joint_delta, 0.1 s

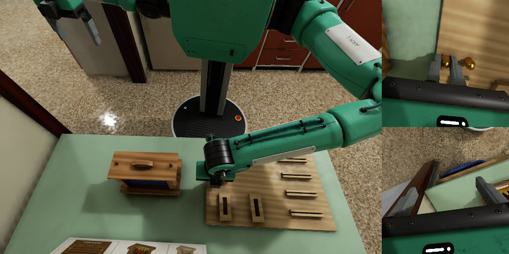R joints 143 83 -108 130 -62 111 -128, 345 -387 336, 0 0 -100, 0 100 0, 110. L joints 92 27 -110 97 90 -71 81, 582 97 30, 0 -1 -100, -21 98 0, 17. Torso joints 550. Base. Camera 768 82 656, -51 -15 -85, -25 97 -2

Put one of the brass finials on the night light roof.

R502498502498503503501500 L541506510515536475498483 T497 B500500500
